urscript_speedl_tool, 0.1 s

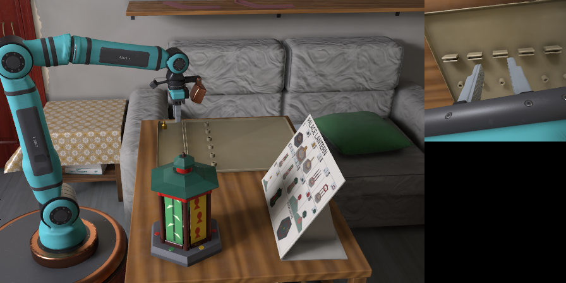R -131 777 1706, 0 100 -1, -23 1 97, 38. Base. Camera 931, 0 46 89, 100 0 0

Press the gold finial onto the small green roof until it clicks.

speedl(in_tool([0.030, 0.225, 0.083, 0.00, 0.01, 0.16]), a=5)
rq_move(167)
set_base([0.000, 0.000, 0.00])
